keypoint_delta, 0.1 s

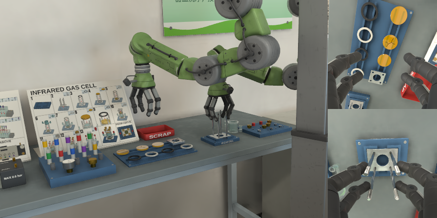R 217 361 1444, 0 100 0, -89 0 -45, 42, tips 18 -28 147, 18 29 146, -18 29 146, -18 -28 146. L -88 294 1332, 0 100 0, -66 0 75, 65, tips 18 41 147, 18 -40 146, -18 -40 146, -18 40 146. Base. Camera 467, -1 21 98, 100 5 0

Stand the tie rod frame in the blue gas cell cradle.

R500501500487499494514499507t500506499i500493499m500492498r500509497 L500500500497500503503500496t500500500i500500500m500500500r500500500 B500500500
